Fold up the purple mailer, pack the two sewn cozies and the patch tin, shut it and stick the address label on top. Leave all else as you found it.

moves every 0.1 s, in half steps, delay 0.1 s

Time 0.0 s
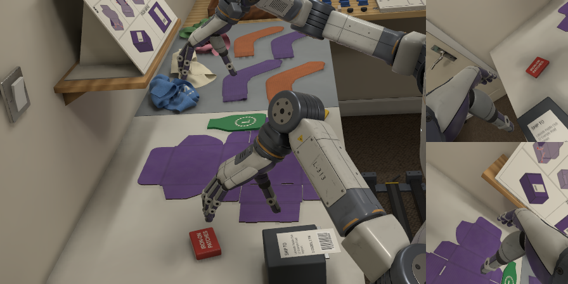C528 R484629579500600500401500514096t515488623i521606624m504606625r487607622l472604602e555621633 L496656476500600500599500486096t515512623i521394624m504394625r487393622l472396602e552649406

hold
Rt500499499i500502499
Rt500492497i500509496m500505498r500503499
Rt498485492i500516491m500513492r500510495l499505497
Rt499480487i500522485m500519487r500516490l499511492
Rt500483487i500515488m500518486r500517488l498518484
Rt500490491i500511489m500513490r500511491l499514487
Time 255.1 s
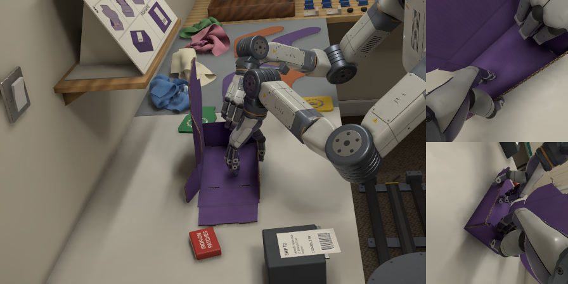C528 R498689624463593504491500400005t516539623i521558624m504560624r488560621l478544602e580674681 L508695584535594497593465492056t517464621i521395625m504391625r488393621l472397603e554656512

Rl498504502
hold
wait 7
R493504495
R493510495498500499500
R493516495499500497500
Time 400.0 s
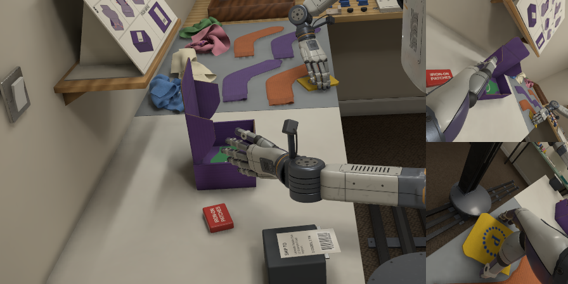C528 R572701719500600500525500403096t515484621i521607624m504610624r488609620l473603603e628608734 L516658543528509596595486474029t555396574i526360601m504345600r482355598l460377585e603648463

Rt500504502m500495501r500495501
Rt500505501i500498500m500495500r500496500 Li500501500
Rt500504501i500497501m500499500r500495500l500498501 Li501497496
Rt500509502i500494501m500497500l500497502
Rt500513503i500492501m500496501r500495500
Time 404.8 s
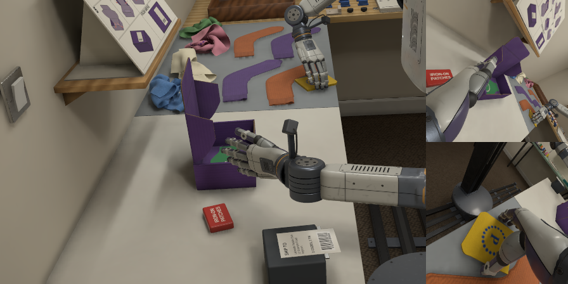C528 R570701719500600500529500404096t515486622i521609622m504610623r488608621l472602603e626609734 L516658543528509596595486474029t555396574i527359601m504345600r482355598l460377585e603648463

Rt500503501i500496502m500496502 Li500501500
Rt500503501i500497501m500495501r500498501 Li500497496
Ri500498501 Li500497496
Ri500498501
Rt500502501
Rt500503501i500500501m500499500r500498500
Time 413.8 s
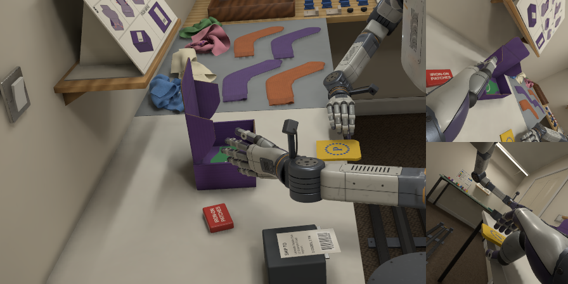C528 R575702614490567426491426434049t515515624i521579625m504579626r488580622l473582609e630656720 L516658543528509596595486474028t555396574i526361602m504345600r482355598l460377585e603648463

R500502500
hold
hold
R499500487 Li500501500
R495500473 Li501497496
R495500462
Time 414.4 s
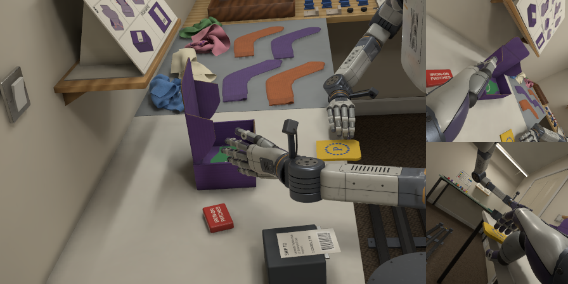C528 R574702614490567426491426434049t515515624i521579625m504579626r488580622l473582609e629657720 L516658543528509596595486474028t555396574i526360601m504345600r482355598l460377585e603648463

R493498461
R497498469
R496498477 Li500501500
R498500489 Li500497496
hold
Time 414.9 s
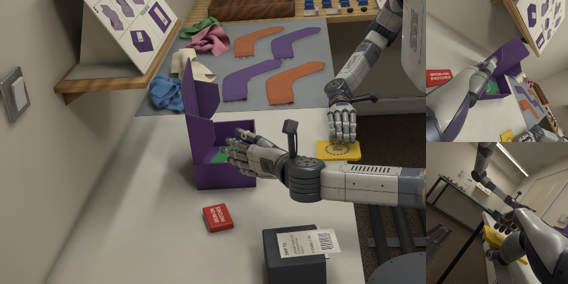C528 R573702606490567426491426434049t515515624i521579625m504579626r488580622l473582609e626662716 L516658543528509596595486474028t555396574i527360601m504345600r482355598l460377585e603648463

hold
hold
Rt500506500i500495500m500495500r500495500l500496500
Li500501500
Rt500506500i500495500m500495500r500495500l500496500 Li500497496
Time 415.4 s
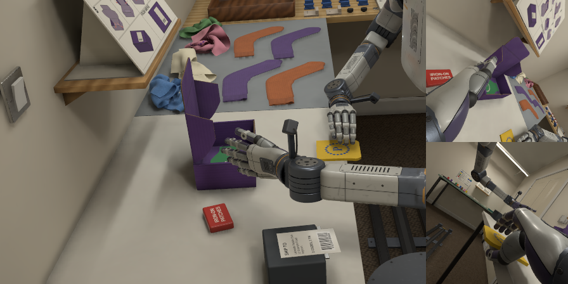C528 R573702605490567426491426434044t515517624i521577625m504577626r488578622l473580609e626662716 L516658543528509596595486474029t555396574i526359600m504345600r482355598l460377585e603648463

Rt500505500i500495500m500495500r500495500l500496500
Rt500504500i500495500m500495500r500495500l500496500
Rt500504500i500495500m500495500r500495500l500496500
Rt500504500i500495500m500495500r500495500l500496500 Li500501500
Rt500504500i500495500m500495500r500495500l500496500 Li501497497
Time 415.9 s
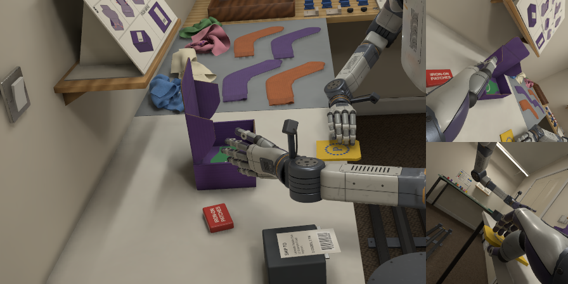C528 R573702605490567426491426434028t515525625i521568625m504568626r488569622l473573609e626662716 L516658543528509596595486474029t555396574i526360601m504345600r482355598l460377585e603648463

Rt500504500i500495500m500494500r499495500l500496500 Li500501500
Rt500505500i500495500m500494500r499495500l500495500 Li501496495
Rt500505500i500495500m500494500r500495500l500495500
Rt500505500i500495500m500494500r500495500l500495500
Rt500505500i500495500m500494500r500495500l500495500
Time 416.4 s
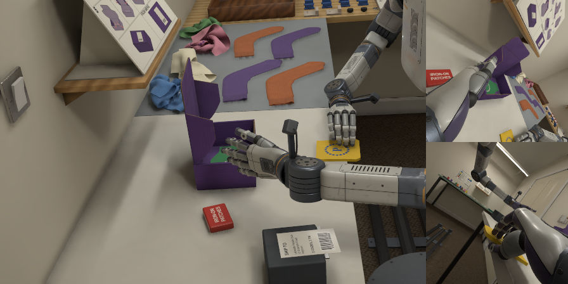C528 R573702605490567426491426434015t515531625i521561626m504561626r487562622l473566609e626662716 L516658543528509596595486474028t555396574i526360601m504345600r482355598l460377585e603648463

Rt499505500i500494500m500494500r500495500l500495500
Rt499505500i500494500m500493499r500495500l500494500 Li500497496
R500502500t500506500i500494500m500492499r500495500l500494500
Rt500506499i500493499m500497498r500495500l500494500
R500504500t500508499i500492498r500495500l500494500
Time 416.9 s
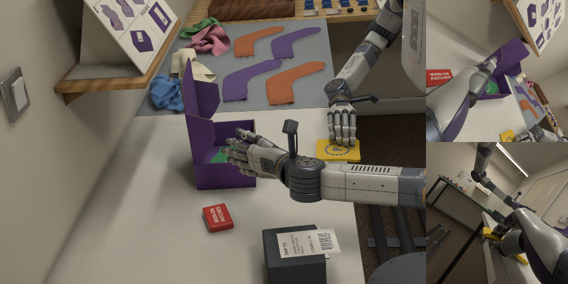C528 R573702605490567426491425434006t515535626i521555627m504557627r487554622l472557609e626662716 L516658543528509596595486474029t555396574i526360601m504345600r482355598l460377585e603648463

Rt500506499i500495499m500495498r500493500l500492500
Rt501511497i500493498m500493498
Rt501517494i499490496m500492497r501496498
Rt502520493i499487495m500492497r501495498
hold
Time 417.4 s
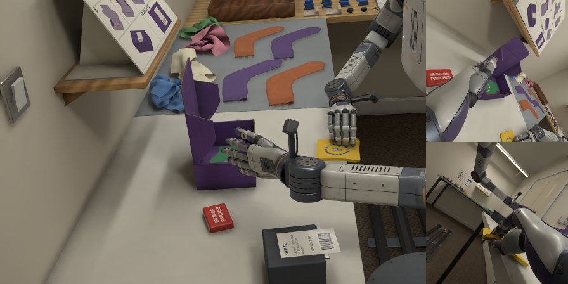C528 R573701605489566426492425434003t515537625i522555627m504555626r487552623l472549610e626662716 L516658543528509596595486474029t555396574i526360601m504345600r482355598l460377585e603648463

Rm501492497r501496498
Rr501496498
hold
Rr501497499
R499506502
hold
R499504502
hold
R500502500
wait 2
R498490499
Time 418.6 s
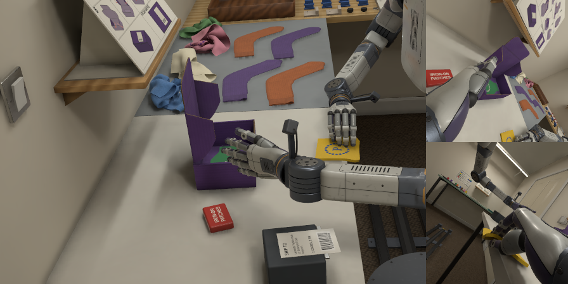C528 R573701605489567426491425434002t515537625i522555627m504554626r488550622l472549609e626662716 L516658543528509596595486474029t555396574i526359601m504345600r482355598l460377585e603648463

R494476498
R486460497505500498500
R480452497511500498500e452462527
R472444494518500496500r500499499e424444531
R468442494523500496500e414436530
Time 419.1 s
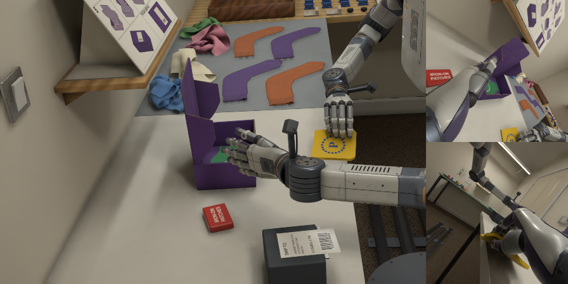C528 R570692604491572431490431429002t515537625i522555627m504553626r488548621l472549609e617655721 L516658543528509596595486474029t555396574i526359601m504345600r482355598l460377585e603648463

R465440495527500495500e412434523
R465442495527502495500e416436513
R466448494527504495500e421444505 Li500501500
R467458492526508493500e433460496 Li500497496
R467464490526510493500e443480487
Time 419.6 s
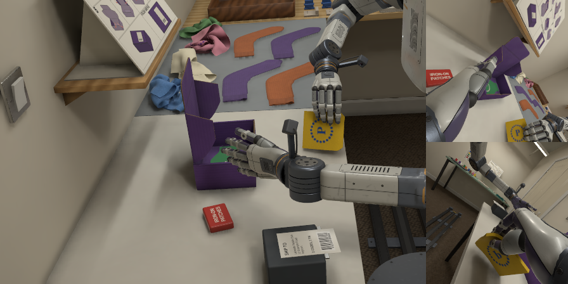C528 R562680604492585448487447416002t515537626i522554627m504553626r488548621l472549609e600642724 L516658543528509596595486474028t555396574i526361602m504345600r482355598l460377585e603648463

R461462490531514492500
R454458487535518492500t502520493
R446458484538528491500
R445462481531536490500 Li500501500
R445466481522546493500 Li501497496
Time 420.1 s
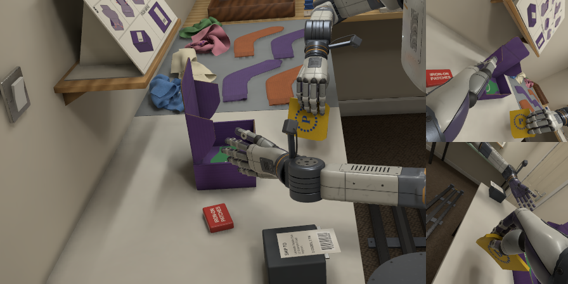C528 R550670601492597477467476409002t514536626i522553626m504553626r488548621l472549609e579641714 L516658543528509596595486474028t555396574i526360601m504345600r482355598l460377585e603648463

R449474483512550496500
R453480482504554500500
R458486482502556501500
R460488483499556502500 Li500501500
R460490483499554502500 Li500497496
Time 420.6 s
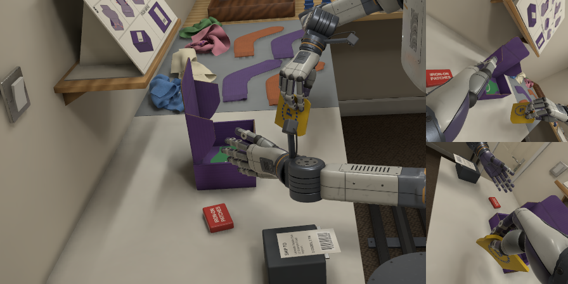C528 R539665597487598487432481429002t512536625i522552626m504553626r488548621l472549609e569645703 L516658543528509596595486474029t555396574i527359600m504345600r482355598l460377585e603648463

R460490483499554502500
R460490481499554502500e456514424
R462492481499550502500
R469494486500542500500
R480496490500530500500 Li500501500
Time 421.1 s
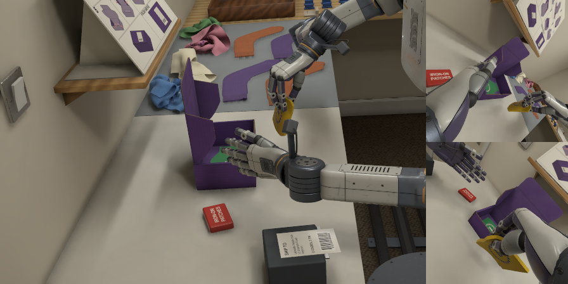C528 R529663593481598492409479465001t511536625i522552626m504554626r488548621l472549609e560650686 L516658543528509596595486474029t555396574i526359600m504345600r482355598l460377585e603648463

R491498495 Li500497496
hold
hold
hold
R479500499500502504500 Li500501500
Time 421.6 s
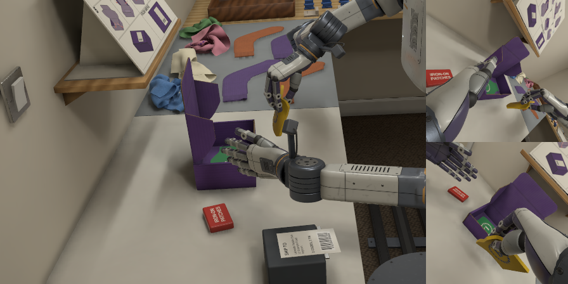C528 R527662592480598494406479474001t510536625i522551626m504554626r488548621l472549609e557651679 L516658543528509596595486474029t555396574i526359600m504345600r482355598l460377585e603648463

R456500496499504508500 Li501498497
R433500492498504512500 Li500501500
R418502491496504516500e494492498 Li501495494
R408502489496506518500e493492495
R407502491495506519500e493494491
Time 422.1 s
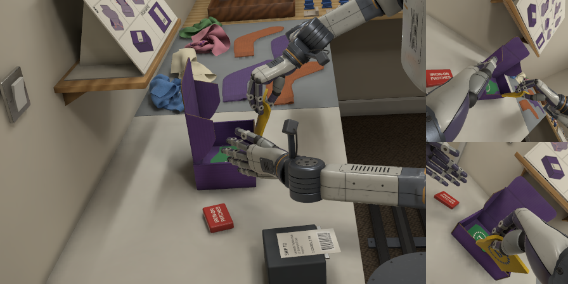C528 R510662591470595494407469478001t510536625i522551626m504554626r488548621l472549609e556649679 L516658543528509596595486474029t555396574i526360601m504345600r482355598l460377585e603648463

R412510490495506519500e497504490
R417522492494504521500e503512493 Li500501500
R432540498494502521500e511520498
R444554502496502522500
R456564505497500520500 Li500495494
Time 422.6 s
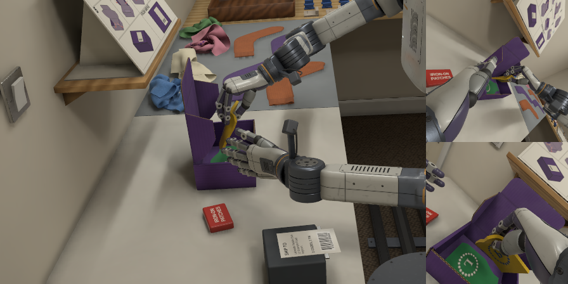C528 R492667589456589491413455482001t510537625i522552626m504554627r488548621l472549609e556651677 L516658543528509596595486474027t555396574i526362603m504345600r482355598l460377585e603648463

R461564502496500518500
R469558503497500514500
R480552503
R489544502499502502500e508512495 Li500501500
R496538500500504496500
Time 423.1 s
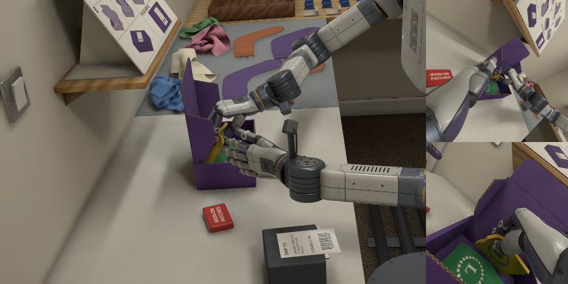C528 R483683590446584490418445484001t510537625i522552626m504555627r488548621l472549609e561659676 L516658543528509596595486474029t555396574i526359601m504345600r482355598l460377585e603648463

R505530498501506485500 Li501497496
R512528496503510475500
R514522497504512472500
R514520497503512469500
R512516496503512469500
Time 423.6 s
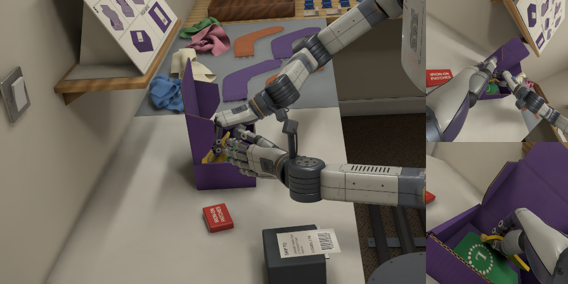C528 R486689589460591495409460489001t510537625i522552626m504555627r488548621l472549609e560659673 L516658543528509596595486474029t555396574i527359601m504345600r482355598l460377585e603648463

R511514498503512469500 Li500501500
R507508498503508480500 Li500497496
hold
R500500500501500498500
hold
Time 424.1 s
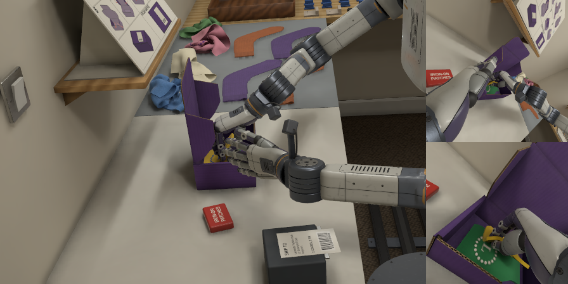C528 R488692589476597499403476494001t510536625i522551626m504554627r488548621l472549609e558659668 L516658543528509596595486474029t555396574i526359601m504345600r482355598l460377585e603648463

Li500501500
R502500501501500498500t506516495i498494498m500496498r500503501l499502500 Li500497496
R503502499500500494500t505501498i499507500m500507499r500509501l498511501e494492500
R504502500500502489500t505485499i499522500m500515499r499527502l498523501
R507502498499506485500t505479500i500524500m500520500r500529501l500525500
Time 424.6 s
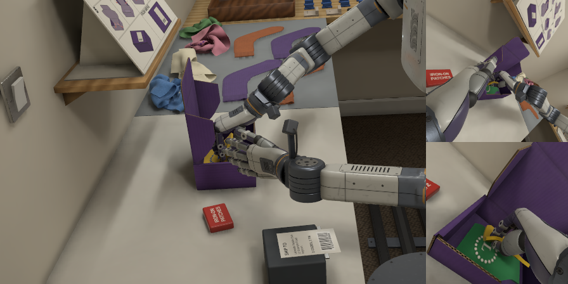C528 R489692589480598499402480495009t513535624i521558626m504560626r487558622l470559611e557657667 L516658543528509596595486474029t555396574i526359601m504345600r482355598l460377585e603648463

R509500499501510481500t502478500i500521499m500515500r500521499 Li501497496
R510500497501510479500t500488500m500512500l501510499 Li500501500
R510498497501510479500t500496499m500506499l502507499 Li501497496
R511500498500510478500i500501500
R509498499498510482500
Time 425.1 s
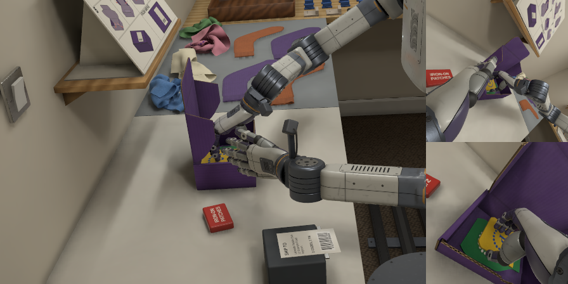C528 R492692589495600500400495502049t515515624i521579625m504578625r487579621l472580609e556657664 L516658543528509596595486474028t555396574i526360602m504345600r482355598l460377585e603648463

R507498498499510487500 Li500497496
R504498500499508491500 Li500501500
Li500497496
hold
hold
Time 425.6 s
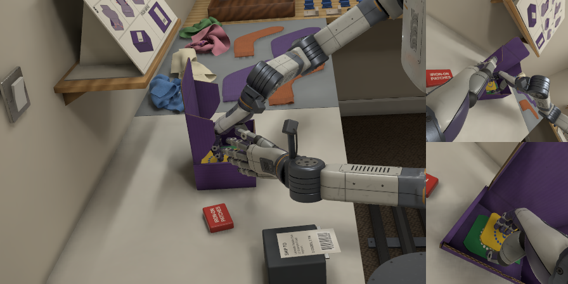C528 R493692589503600499400504508049t515515624i521579625m504579625r487579621l473581609e555656660 L516658543528509596595486474028t555396574i526361602m504345600r482355598l460377585e603648463

Lt504502501i500497497
Lt524521509i499499498m500503502r500501501
Lt530554526i497506504m500511507r501501501l501500500
Lt510586538i495509506m500516506r503508505l504499499
Lt466603533i496508506m500519504r504509504l507498499
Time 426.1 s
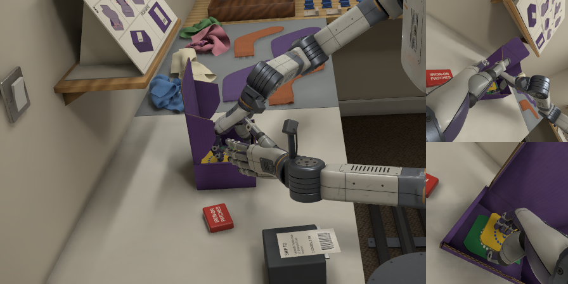C528 R493692589503600499400503508049t515515624i521579625m504579625r487579621l473581609e555656660 L516658543528509596595486474054t582427590i524362602m504352606r483356599l461377585e603648463

Lt434592511i498506504r504511504l507498498
Lt442558495i499504502m500508500l505499499
Lt467529488r501504501
Lt488511492
Lt498504496
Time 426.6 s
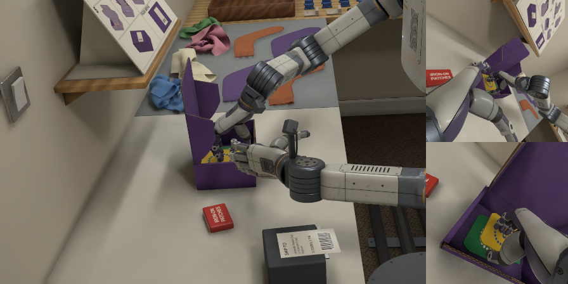C528 R493692589503600499400503508049t515515624i521579625m504579625r487579621l473581609e555656660 L516658543528509596595486474096t517534610i521370607m504370608r487369604l468375584e603648463

Lt498501498
R499488502 L494504500491498501500t499492507i500512510m500511510r500512510l503509510
R499468502501500503500 L482510496478496502500t499488509
R505442510500500504500 L469516492460492504500t500488509i500512510m500512510r500511509l502508509
R519420522500500504500e488472525 L457524490444490507500t500491505i500513508m500513508r500512508l501510509
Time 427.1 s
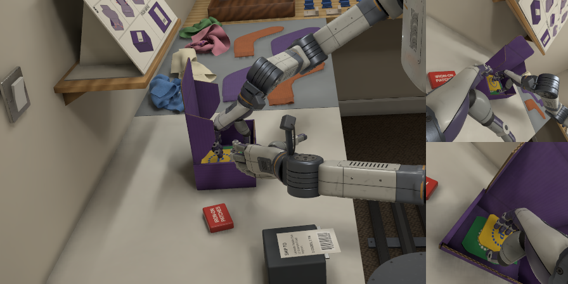C528 R493686589502600500400502508049t515515624i521579625m504579625r487579621l473581609e554654661 L513661543525523594596483478096t515526615i521381616m504381618r487381614l472383593e601644462

R537418548500498504500e497474554 L449528489433488509500t500495503i500513508m500513507r500512507l500511509
R556436579501494503500 L446530490430488510500t500496502i500513507m500513505r500512506l500511508
R567462606500488500500 L446532490430486510500t500497502i500513504m500512502r500512503l500511507
R567478622500484500500 L445534492428486509500t500495503i500512502m500511501r500510501l500510506
R567486630499482502500 L443534491428486509500t500492504i500506500m500506500
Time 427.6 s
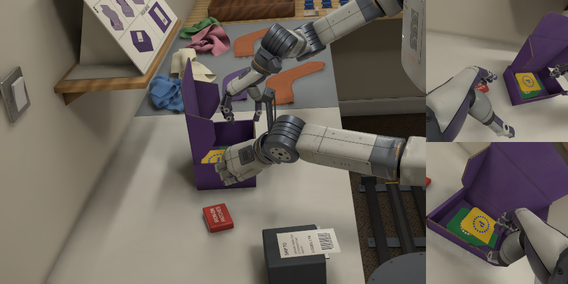C528 R506672609499600499400499501049t515515624i521579625m504579625r487579621l473581609e559652683 L499670539513572568599483499096t515519620i521402626m504400625r487399621l472400605e588635463

R565490629499482502500e588482642 L443536493428486509500t500492504i500504500m500506501r500506500l500503501
R565490629502482501500e599466640 L443538493428486509500t500489504i500502500r500505500l501502501
R565490627502480501500 L444540496428486509500t500489502
R563488627499480502500 L449534498435488508500t500490501
R565488627499482502500 L460530498446490507500t500495500
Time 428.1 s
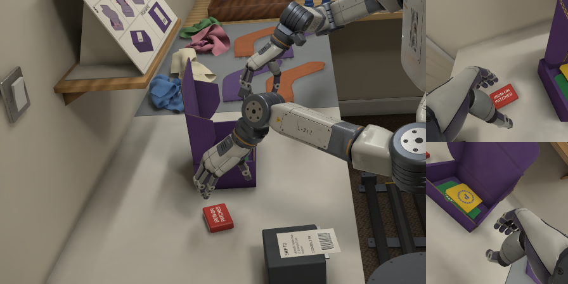C528 R522669641497600499401496485049t515515624i521579625m504579625r487579621l473581609e585643716 L485680535502599517598495517082t515503625i521406626m504406626r487405621l473404607e570638475

R565488627499482502500 L473520498462494505500t500499500
R566488625500482500500 Lt500493501i500505500m500503499
R558488614500484500500 L498506499t500499500i500499500m500499499
R546488594499488502500 Lt500492501i500503501m500501500
R530492563499492502500 Lt500502499i500498500m499499500
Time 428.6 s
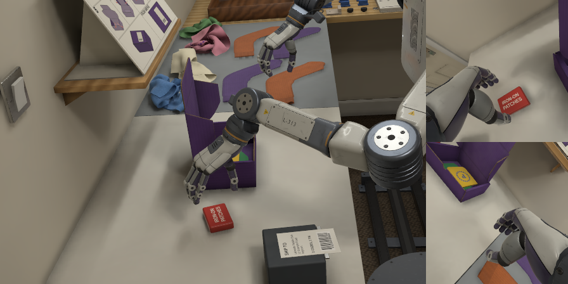C528 R535667667495600499404495472049t515515624i521579625m504579625r487579621l473581609e616619733 L481683534500600500598500520077t515499625i521407626m505407625r487406621l473404607e565639480

R514498531
R503502510
Lt500502500
hold
hold
hold
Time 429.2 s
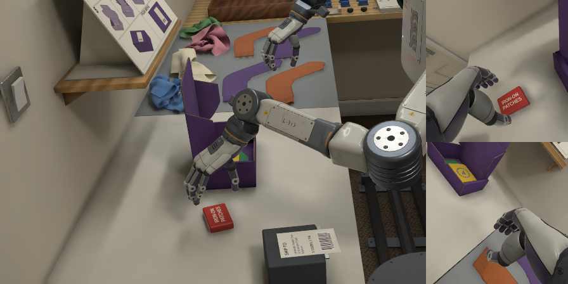C528 R538666673495600498405495470049t515515624i521579625m504579625r487579621l473581609e626605734 L481683534500600500598500520079t515500624i521406626m504406625r487406621l473404607e565639480

L503500499
L504498500
hold
hold
hold
L500518500
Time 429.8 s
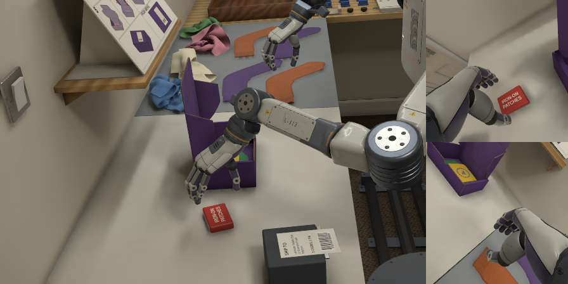C528 R538666673495600499405495470049t515515624i521579625m504579625r487579621l473581609e626605734 L482683534500600500598500520079t515500625i521406626m504406625r487406621l473404607e566639480

L500540500
L499562502
L499570502
L499566502
L500552500
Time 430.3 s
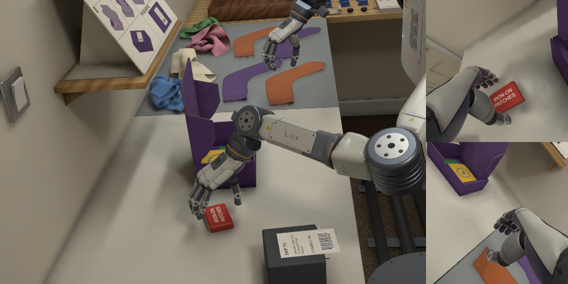C528 R538666673495600499405495470049t515515624i521579625m504579625r487579621l473581609e626605734 L482695535500600500598500520079t515500625i521406626m504406625r487406621l473404607e567643481

L500530500
hold
hold
hold
Lt500496500i500504500m500505500r500506500l500504502
L500500500
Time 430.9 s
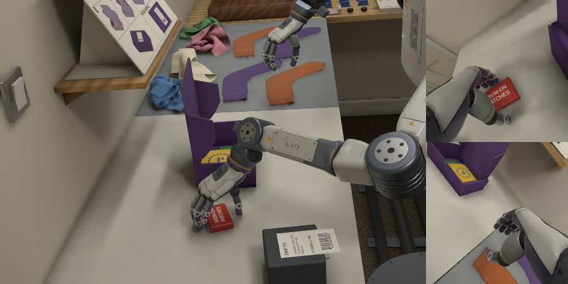C528 R538666673495600499405495470049t515515624i521579625m504579625r487579621l473581609e626605734 L482700535500600500598500520079t515500625i521406626m504406625r487406621l473404607e567646482

Lt500496500i500504500m500505500r500506500
Lt500496500i500504500m500505500r500506500l500505501
Lt500496500i500504500m500505500r500505500l500507501
Lt500496500i500504500m500505500r500505500
Lt500496500i500504500m500505500r500505500l500505500
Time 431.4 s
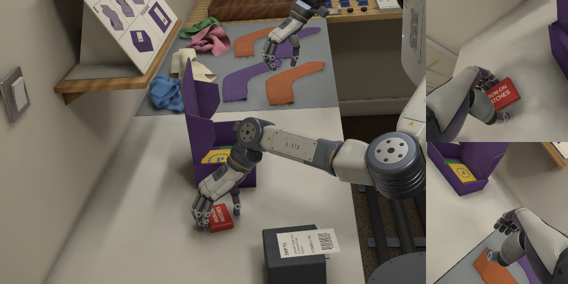C528 R538666673495600499405495470049t515515624i521579625m504579625r487579621l473581609e626605734 L482700535500600500598500520064t515493625i521414626m504416625r488416621l473415609e567646482

Lt500496500i500504500m500505500r500505500l500505500
Lt500496500i500504500m500505500r500505500
Lt500496500i500504500m500505500r500505500l500505500
Lt500496500i500505500m500505500r500505500l500505500
Lt500501500i500505500m501500500r500501500
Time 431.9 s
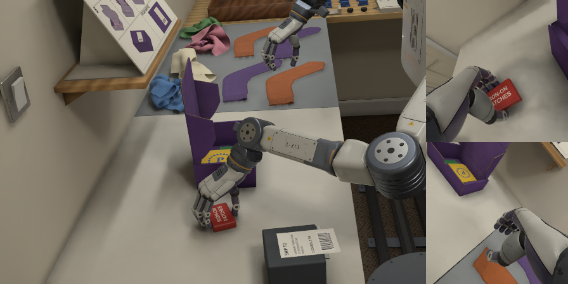C528 R538666673495600499405495470049t515515624i521579625m504579625r487579621l473581609e626605734 L482700535500600500598500520054t515490625i521419626m504421625r487422621l473421609e567646482

Li500505500m500499500r500499500l500505500
Lt500498500i500501500m500501500r500500501l500502500
Lt500491500i500502500m500503500r500501500
Lt501485499i500504499m500505499
Lt501483498i500507499r500503499
Lm500505499
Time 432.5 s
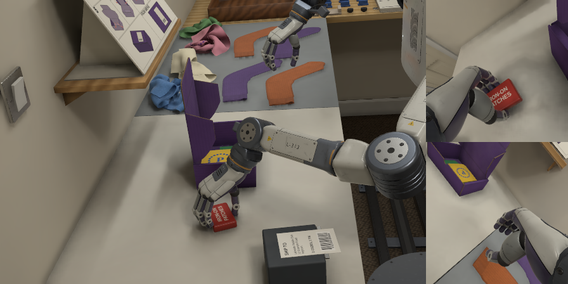C528 R538666673495600499405495470049t515515624i521579625m504579625r487579621l473581609e626605734 L482700535500600500598500520052t516489625i521422625m504422626r487423622l473426609e567646482

Li500509499m500506499r500502500l500501500
Lt500485498
Lt499485498
hold
hold
hold
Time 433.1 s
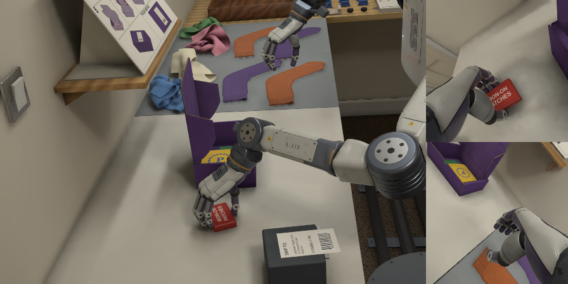C528 R538666673495600499405495470049t515515624i521579625m504579625r487579621l473581609e626605734 L482700535500600500598500520051t516489624i521422625m504423625r487423622l472426609e567646482

L500480500e493486495
L500456500
L500428500
L500416500
L500420500
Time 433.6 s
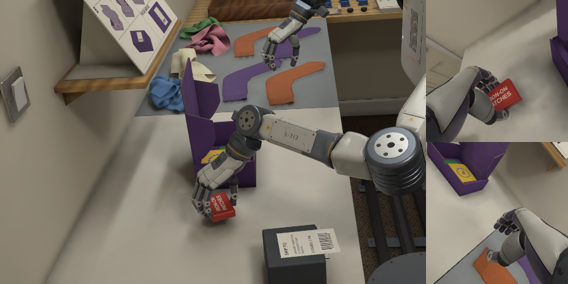C528 R538666673495600499405495470049t515515624i521579625m504579625r487579621l473581609e626605734 L482690535500600500598500520051t515489624i521422625m504423625r487423622l472427609e566643481

L500440500
L500466500
hold
hold
hold
L519496522500502500500
